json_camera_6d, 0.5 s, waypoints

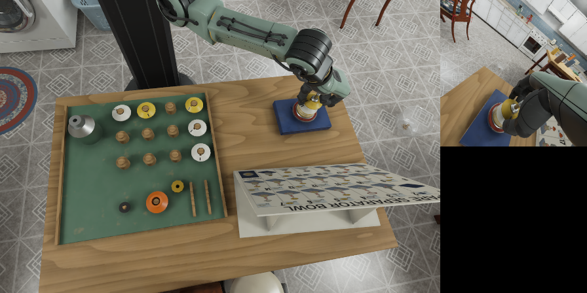R 280 -141 704, -6 34 94, 99 -12 11, 49, tips 19 21 149, 31 89 150, 8 90 149, -13 52 67. Base. Camera 707, 6 -35 -94
{"arm": {"position": [0.280, -0.141, 0.704], "rotation": [-0.150, -0.931, 0.333, 0.987, -0.121, 0.106], "gripper": 0.049, "thumb": [0.019, 0.021, 0.149], "index": [0.031, 0.089, 0.150], "middle": [0.008, 0.090, 0.149], "ring": [-0.013, 0.052, 0.067]}, "base": [0.000, 0.000, 0.000]}

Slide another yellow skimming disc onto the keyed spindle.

{"arm": {"position": [0.278, -0.133, 0.728], "rotation": [-0.143, -0.932, 0.334, 0.988, -0.114, 0.105], "gripper": 0.035, "thumb": [0.019, 0.036, 0.147], "index": [0.030, 0.082, 0.149], "middle": [0.007, 0.083, 0.148], "ring": [-0.013, 0.052, 0.067]}, "base": [0.000, 0.000, 0.000]}
